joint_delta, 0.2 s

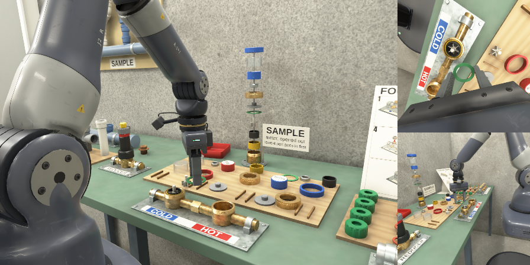R joints -5 31 103 0 46 50, 442 30 73, 0 0 -100, 72 70 0, 49. Torso joints 466. Base. Camera -89 -372 340, 79 57 -23, 58 -81 -4

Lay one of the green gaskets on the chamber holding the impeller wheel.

R458459550503495335496
